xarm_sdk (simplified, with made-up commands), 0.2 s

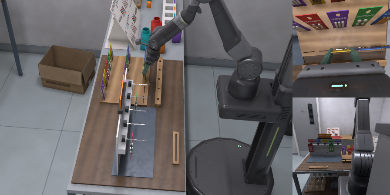R 564 -121 100, 29 1 -96, 2 -100 0, 54. Base. Camera 491 1485 1375, 3 -73 -68, -100 -7 4
arm.set_servo_cartesian([563.8, -121.5, 100.0, -179.7, -16.8, 0.8])
arm.set_gripper_position(421)
base.move(0.0, 0.0, 0.0)

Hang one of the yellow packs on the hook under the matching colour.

arm.set_servo_cartesian([564.7, -117.7, 121.2, -179.9, -16.8, 0.9])
arm.set_gripper_position(385)
